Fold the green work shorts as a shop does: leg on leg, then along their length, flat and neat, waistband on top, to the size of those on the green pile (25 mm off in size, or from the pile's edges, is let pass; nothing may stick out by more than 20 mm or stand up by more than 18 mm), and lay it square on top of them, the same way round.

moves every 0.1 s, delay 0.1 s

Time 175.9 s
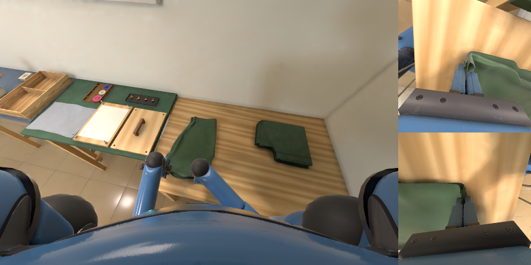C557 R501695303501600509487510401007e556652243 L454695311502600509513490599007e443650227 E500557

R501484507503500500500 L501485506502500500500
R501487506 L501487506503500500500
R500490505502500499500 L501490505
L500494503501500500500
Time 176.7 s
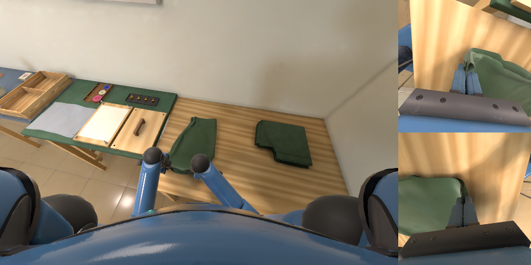C557 R501688307502599514487514402007e555652244 L454688314501599513514487598007e444650230 E500557

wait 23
L500500500
hold
hold
hold
hold
hold
hold
hold
hold
hold
hold
hold
hold
hold
hold
hold
hold
hold
hold
R501495506502500500500 L501495506502500500500
R502490513503500500500 L502489513503500499500
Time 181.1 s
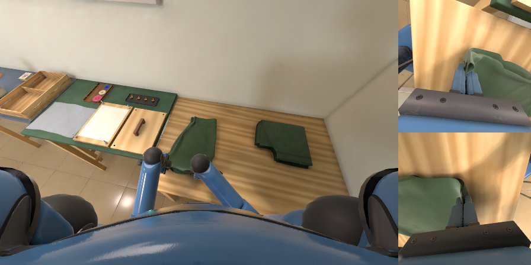C557 R502688308502599515487515402007e555652245 L454687315501599515514485598007e444651230 E500557

R502486518503500500500 L502485518504500499500
R503484522503499499500 L502484522504500500500
R503483524504500499500 L503483523503500500500
R503483525504500499500 L503483524503499499500
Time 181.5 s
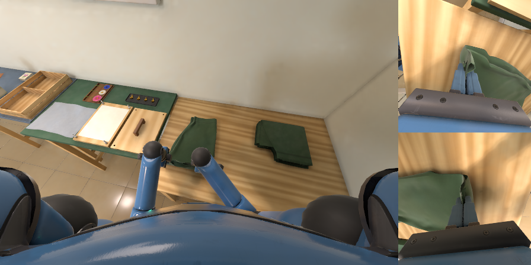C557 R503681317503598520487520403007e551652249 L456681324502598519513481597007e445652239 E500557

R503485525504500500500 L503485524504499499500
R504487525503500500500 L503488524504500500500
R503491524503500499500 L503491523503500500500
R503493523 L503492523
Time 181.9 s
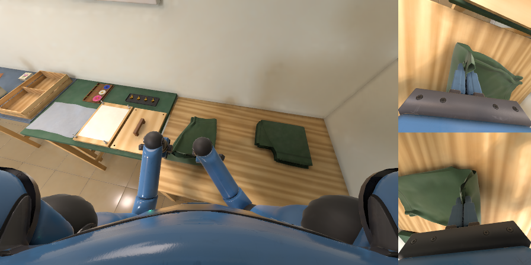C557 R504675328503597524487524404007e546651255 L457675335503597524513476596007e446652249 E500557

R503494523 L503494522501500500500
R503495524501500500500 L503495523502500500500
R503496524502500500500 L503496523
R503496523502500500500 L503496523501500499500
